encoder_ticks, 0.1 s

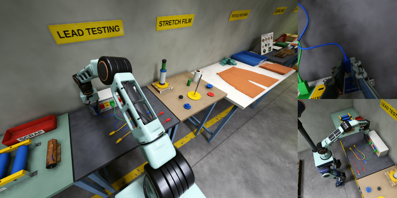R joints 2 55 24 69 -21 60 26, 638 121 72, -1 1 -100, 5 100 1, 15. Torso joints 381. Base. Camera -10 90 683, 62 -40 -68, -54 -84 0
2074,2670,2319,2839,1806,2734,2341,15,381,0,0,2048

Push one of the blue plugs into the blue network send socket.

2070,2672,2317,2833,1803,2737,2340,0,381,0,0,2048
